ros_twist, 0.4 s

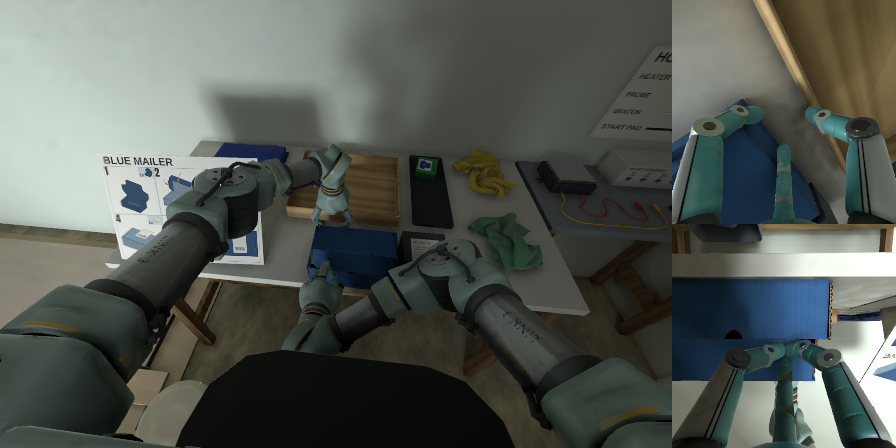R 485 73 87, 93 -1 -37, 20 86 46, 0, tips 0 -7 146, 7 5 146, -6 5 146. L 678 78 70, 21 1 -98, 98 -2 21, 56, tips 0 36 147, 31 -18 146, -31 -18 146. Base. Head 6 48. Camera 105 9 691, 66 7 -75, 11 -99 0

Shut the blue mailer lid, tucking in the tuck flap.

right_twist: {linear: {x: 0.009, y: 0.000, z: 0.002}, angular: {x: 0.00, y: 0.00, z: 0.00}}
right_gripper: {position: 0.000}
right_thumb: {thumb_x: 0.000, thumb_y: 0.000, thumb_z: 0.000}
right_index: {index_x: 0.000, index_y: 0.000, index_z: 0.000}
right_middle: {middle_x: 0.000, middle_y: 0.000, middle_z: 0.000}
left_twist: {linear: {x: -0.017, y: -0.002, z: 0.033}, angular: {x: 0.00, y: -0.02, z: 0.03}}
left_gripper: {position: 0.058}
left_thumb: {thumb_x: 0.000, thumb_y: 0.000, thumb_z: 0.000}
left_index: {index_x: 0.000, index_y: 0.000, index_z: 0.000}
left_middle: {middle_x: -0.002, middle_y: -0.002, middle_z: 0.002}
cmd_vel: {linear: {x: 0.000, y: 0.000}, angular: {z: 0.000}}
head: {pan: 0.00, tilt: 0.00}
